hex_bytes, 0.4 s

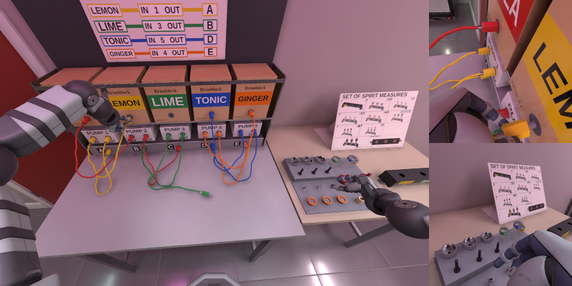R 406 458 271, -37 76 53, 82 0 57, 17, tips 13 18 104, 13 60 106, 5 36 62, -8 34 55. L -372 408 532, 32 58 75, 80 -59 11, 5, tips 13 -27 104, 13 -52 105, 6 -38 53, -9 -37 46. Base. Head 0 45. Camera 649, 0 71 71, 100 0 0

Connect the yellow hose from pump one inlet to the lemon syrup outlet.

800800800800800800CA480080080080080080080080080080080080081181C8237F895D7FAFFF81C75E74183A88E738800800800800800800800800800800800
